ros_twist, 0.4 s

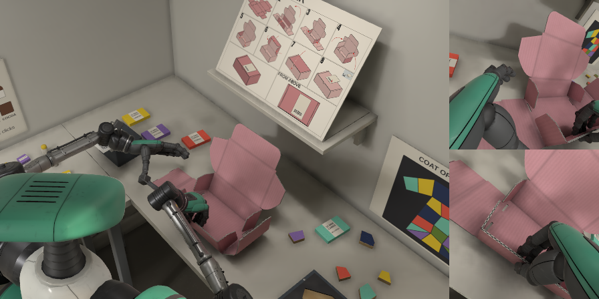R 495 72 845, -3 1 -100, 99 -14 -3, 0, tips 16 41 124, 24 54 126, 4 53 125, -12 51 123, -28 51 110. L 579 226 897, -25 -85 -47, -96 29 0, 96, tips 15 36 106, 21 -130 107, 4 -130 109, -12 -131 104, -31 -125 84. Base. Camera -201 -534 1972, 60 42 -68, 57 -82 0

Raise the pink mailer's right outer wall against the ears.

right_twist: {linear: {x: -0.044, y: -0.050, z: -0.010}, angular: {x: 0.01, y: 0.14, z: 0.23}}
right_gripper: {position: 0.000}
right_thumb: {thumb_x: 0.003, thumb_y: 0.012, thumb_z: -0.012}
right_index: {index_x: -0.002, index_y: -0.010, index_z: -0.007}
right_middle: {middle_x: 0.000, middle_y: -0.004, middle_z: -0.003}
right_ring: {ring_x: 0.001, ring_y: -0.007, ring_z: -0.004}
right_little: {little_x: 0.000, little_y: 0.000, little_z: 0.000}
left_twist: {linear: {x: 0.000, y: 0.000, z: 0.000}, angular: {x: 0.00, y: 0.00, z: 0.00}}
left_gripper: {position: 0.096}
left_thumb: {thumb_x: 0.000, thumb_y: 0.000, thumb_z: 0.000}
left_index: {index_x: 0.000, index_y: 0.000, index_z: 0.000}
left_middle: {middle_x: 0.000, middle_y: 0.000, middle_z: 0.000}
left_ring: {ring_x: 0.000, ring_y: 0.000, ring_z: 0.000}
left_little: {little_x: 0.000, little_y: 0.000, little_z: 0.000}
cmd_vel: {linear: {x: 0.000, y: 0.000}, angular: {z: 0.000}}
